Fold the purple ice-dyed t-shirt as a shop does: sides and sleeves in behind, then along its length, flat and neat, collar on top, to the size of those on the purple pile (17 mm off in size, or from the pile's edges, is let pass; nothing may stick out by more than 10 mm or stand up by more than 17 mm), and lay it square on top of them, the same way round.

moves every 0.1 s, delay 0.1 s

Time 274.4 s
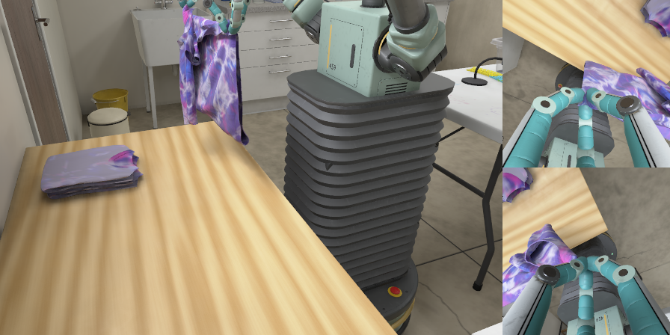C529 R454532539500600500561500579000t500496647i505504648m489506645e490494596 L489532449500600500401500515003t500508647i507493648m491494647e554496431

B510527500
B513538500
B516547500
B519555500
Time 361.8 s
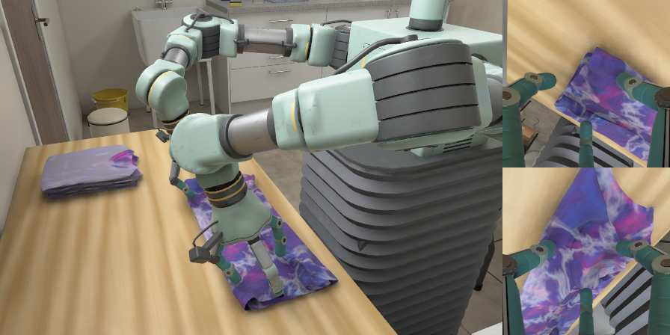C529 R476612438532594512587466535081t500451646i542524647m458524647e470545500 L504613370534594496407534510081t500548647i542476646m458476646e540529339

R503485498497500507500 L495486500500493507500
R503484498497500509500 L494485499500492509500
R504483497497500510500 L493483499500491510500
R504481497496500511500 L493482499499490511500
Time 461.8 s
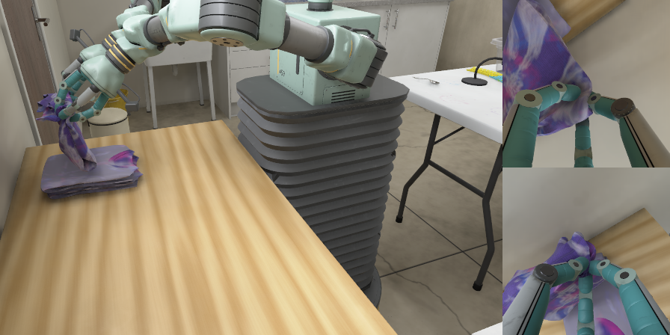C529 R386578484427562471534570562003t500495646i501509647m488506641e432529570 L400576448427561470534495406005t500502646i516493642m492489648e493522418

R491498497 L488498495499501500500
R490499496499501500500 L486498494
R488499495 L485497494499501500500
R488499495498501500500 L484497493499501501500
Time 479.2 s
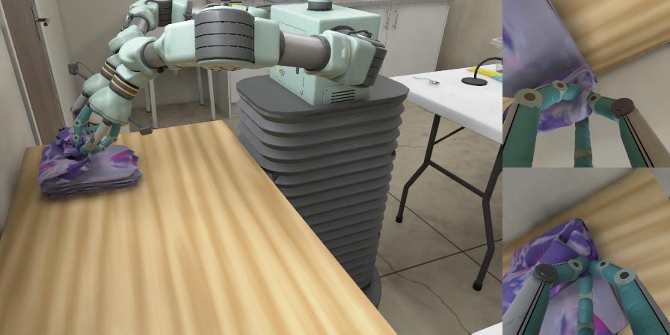C529 R390600484442578476542554573003t500495646i501509647m488506641e430538566 L407598449441578477539503408005t500501646i516495641m493489648e490532415

R506505502500500499500 L506508502500500498500
R505505502500500498500 L506508502
R505506502501499498500 L506508502501500498500
R505506502 L506508501
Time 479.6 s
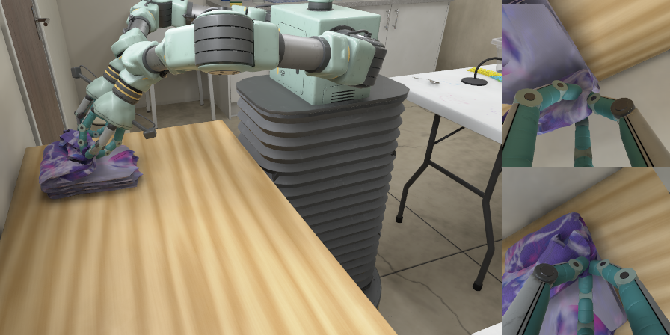C529 R391603484443579477542552574003t500495646i501509647m488506641e430539566 L408601449443579477539502408005t500501646i516495641m493489648e490533415

R505506502501499498500 L505507501502499498500
R505506502501500498500 L505507501
R504506502501500498500 L504506501501499498500
R504505502 L504507501
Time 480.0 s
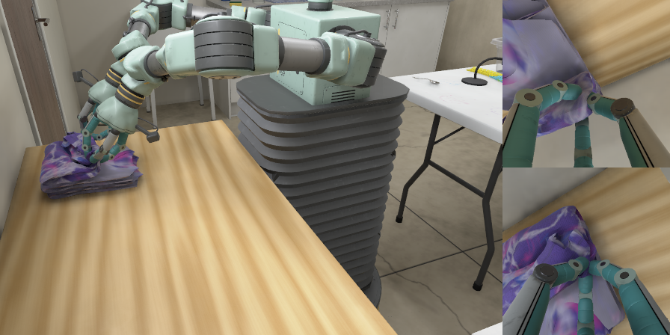C529 R393605485445580477543550575003t500495646i501509647m488506641e430540566 L410604450445580478540503408005t500501646i517495641m493489648e490535415

R504505501501499499500 L504506501501500498500
R503504501501499499500 L504505501
hold
hold
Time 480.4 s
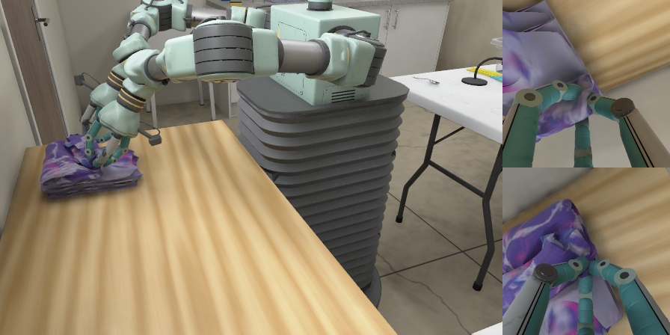C529 R394607485446582478543549576003t500495646i501509647m488506641e429541566 L411607450446582479540503409005t500501646i517495641m493489648e490537414

L501499500
hold
hold
hold
L501499500
hold
L501500500
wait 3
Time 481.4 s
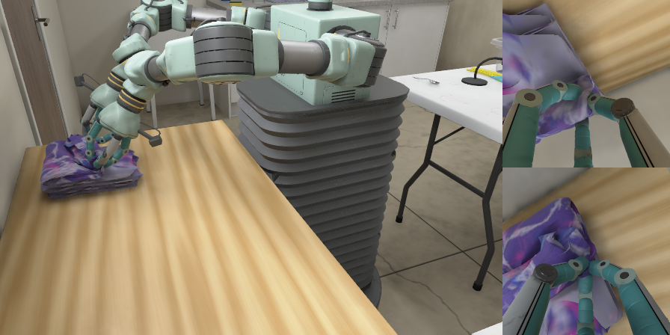C529 R394608485447582478543549576003t500495646i501509647m488506641e429542566 L411607450446582479540503409005t500501646i517495641m493489648e490537414

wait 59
R501499501500500499500t500517489i480480480m511494494 L501499499500500499500t500484489i486504494m524521480
Rt500492499i504494495m495504502 Lt500510499i502495502m501508494
R501499502501501498500t500471501i531509500m478514505 L501498499500500498500t500534501i518485505m475493499
R501498502t500460501i537513500m472517506 L502498499t500538501i523482505m467487499
R501498502t500463500i537518501m475515504 L502498499500500498500t500532501i523484503m466483500
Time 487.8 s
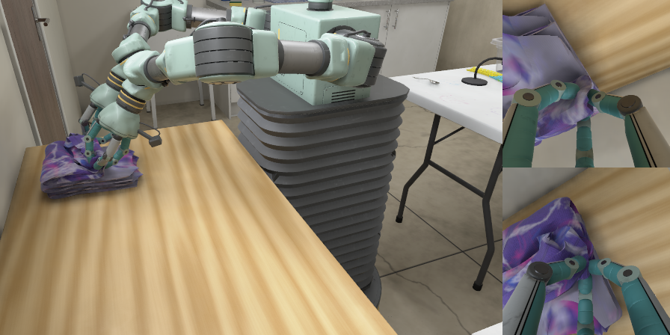C529 R394608485448582478544548576013t500486646i507507645m483509643e429542566 L411607450447583479540503409016t500512646i521490644m489492645e490537414

R500498502500500499500t500482499i519511500m487508501 L502498499t500519499i512492500m482490499
R500498502500500498500i508504500m496503500 L502498499501500499500t500509500i504498500m494496500
Rt500501500i501501500m497502500 L501498499501500499500
R501499502501500498500 L501498499501500498500
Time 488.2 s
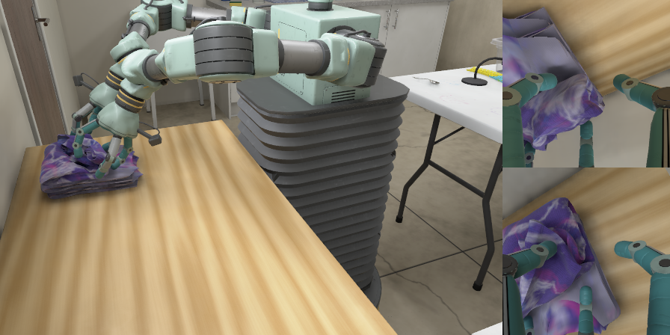C529 R394608486449583479545547576077t500453646i540523647m461522647e429541567 L412607449449584479541502409078t500546647i541476646m459476646e490537414

Rm498502500 L502499499
R501498502501501498500 L502498499500501498500
hold
R500498502 L501498499
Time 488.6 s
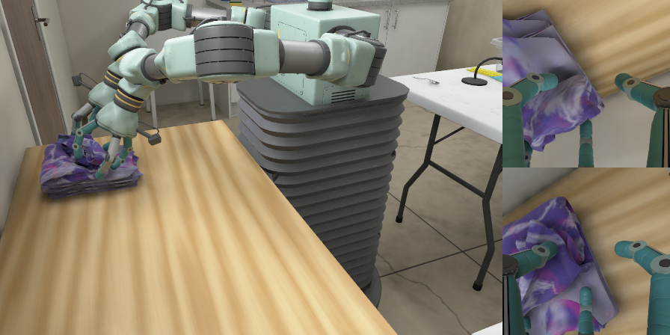C529 R394608487451585480547545576077t500454646i540523647m460523646e429541567 L412607449451585480540502409078t500547647i541477647m459476647e490537414

R500499502500500499500m500501500 L502499499501500499500
R500499502500500498500m501500500 L502499499501500498500
R501499502 L502498499
R501498502501500498500 L502498499500500498500
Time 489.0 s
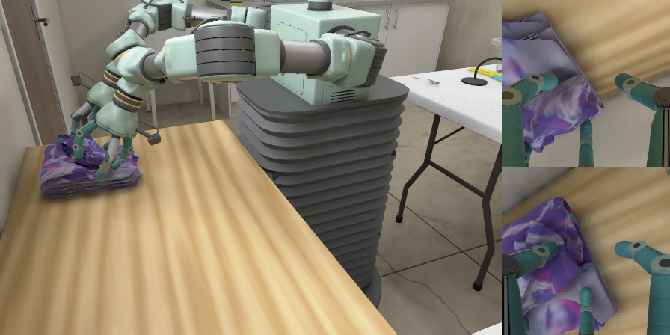C529 R393608487452586481548544576077t500454646i540523647m459524646e429541567 L412607448452586481540502408078t500547647i541477647m459476647e490537413

R501498502
R500498502501501499500 L502498499500500498500
R501499502500501499500
R501499502500501498500 L501498499
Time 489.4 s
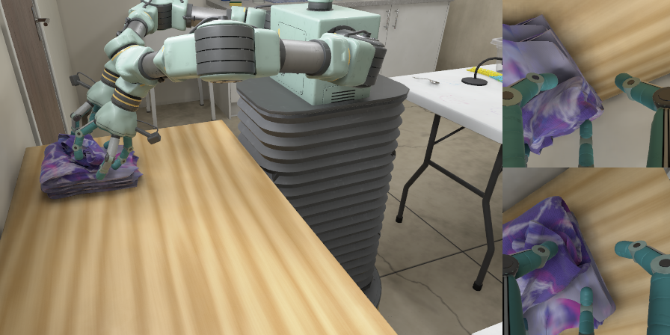C529 R393608488454587482549542576077t500454646i540523647m460524646e430541567 L413607448454587481540501408078t500547647i541477647m459476647e490536413

R501498502 L502499499501501499500
R500498502501500498500 L502499499501501498500
R500498502 L502499499
R500498502501500499500 L502498499500500498500
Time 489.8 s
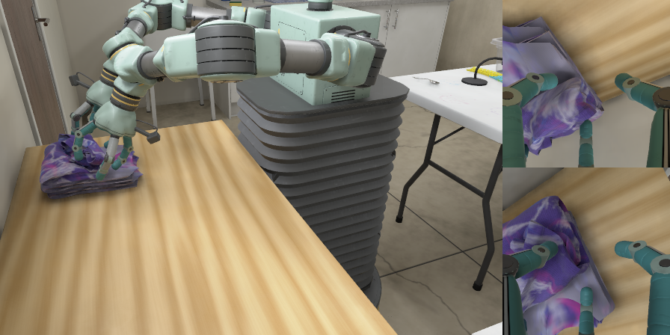C529 R393608488456588482550541576077t500454646i540523647m460524646e429541567 L413607447455588482539501408078t500547647i541477647m459476647e491536413

R501499502500501498500 L502498499
L502498499500500498500
R501499502
R501498502500500499500 L501498499
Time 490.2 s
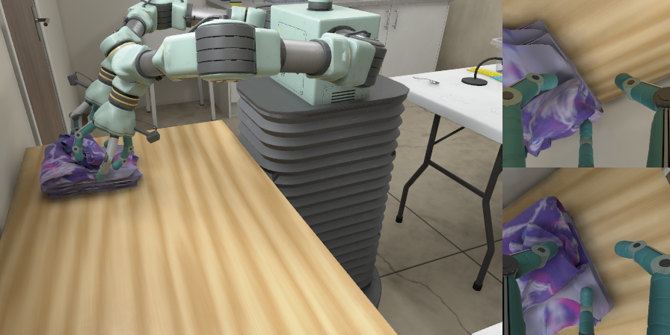C529 R393607489457589483552539576077t500454646i540523647m460524646e430541567 L413607447457589483539501408078t500547647i541477647m459476647e491536413

R501498501
hold
hold
hold
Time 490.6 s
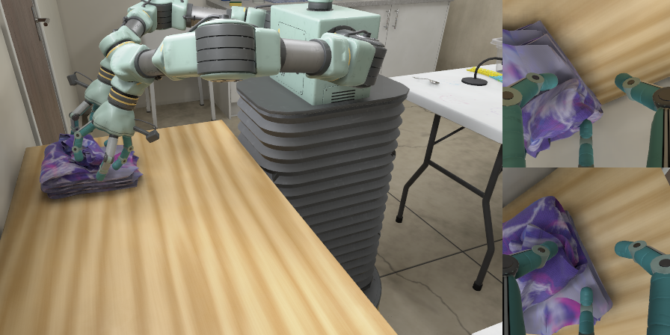C529 R393607489458589483552539576077t500454646i540523647m460524646e430541567 L413607446458589483539500408078t500547647i541477647m459476647e491536413

R501497500501500499500t500496500i504502500m496502500 L501497500501500498500t500504500i504498500m497498500
R501495500502500497500t500487500i511506500m489506500 L501495500502500497500t500512500i511493500m489494500
R500493500502500495500t500479500i518510500m482510500 L500493500502501495500t500520500i518490500m482490500
R499492500502501494500t500481500i518510500m482510500 L500493500502501494500t500520500i517490500m482490500
R499491500502501494500t500487500 L499492500502501493500t500513499
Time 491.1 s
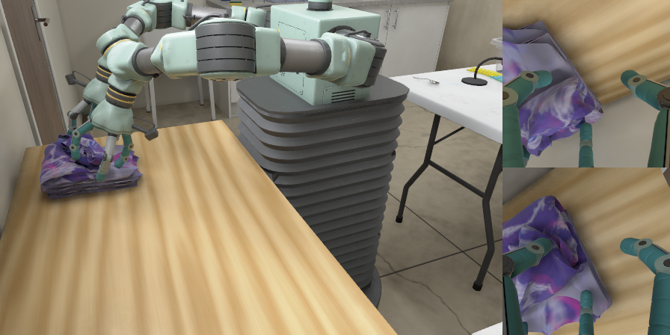C529 R393606489461591485553536577099t500442647i549529647m451529647e430540566 L413606446461591484539501408099t500558647i550471647m450471647e491535414

R499491500503501494500 L499492500503500493500
R499491499503500493500 L499491500503500493500
R499491499503500492500 L499491499503501493500
R499491499503501492500 L498491499503501492500
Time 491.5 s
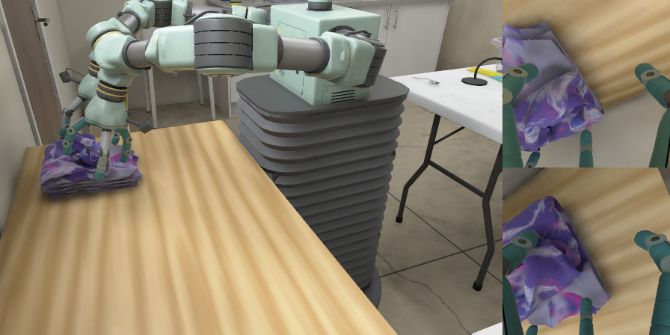C529 R392604489468594488557529577125t500429647i561535647m439535647e430538563 L413604446469594488538500408125t500571647i561465647m439465647e489534416

R498491499503501492500 L498492500503501492500
R498492498503500492500 L497493500503500492500
R497493498503500492500 L497494500503500492500
R497494497503500492500 L496494499503500491500
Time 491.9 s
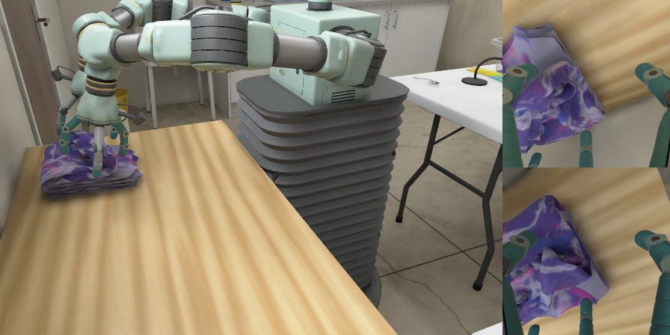C529 R392601488478597492560520578126t500429647i561535647m439536647e431537559 L412601446478597491537500407125t500571646i561465647m439465647e487533419

R496495497503500492500 L496495499503500491500
R496496497504500492500 L496495499503500492500
R497496498503500492500 L497496500503500493500
R497496498503500493500 L497497500503500493500
